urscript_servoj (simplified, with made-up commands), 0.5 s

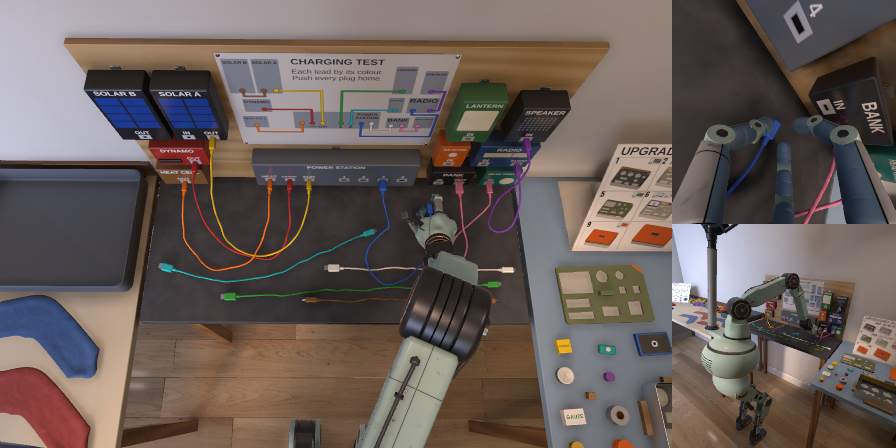R joints 19 53 98 -29 -36 76, 649 -174 796, 81 -1 -59, 28 -88 40, 27, tips 0 -22 147, 18 10 146, -19 11 147. Torso joints 263. Base. Camera 178 31 1877, 35 2 -94, 9 -100 1
servoj([0.3348, 0.9294, 1.7073, -0.5036, -0.6252, 1.3286])
rq_move(206)
set_thumb([0.000, -0.022, 0.147])
set_index([0.018, 0.010, 0.146])
set_middle([-0.019, 0.011, 0.147])
set_torso([0.263])
set_base([0.000, 0.000, 0.0000])

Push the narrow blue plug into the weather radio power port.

servoj([0.3366, 0.9830, 1.6511, -0.5371, -0.6287, 1.3427])
rq_move(227)
set_thumb([0.000, -0.013, 0.147])
set_index([0.012, 0.007, 0.146])
set_middle([-0.011, 0.007, 0.147])
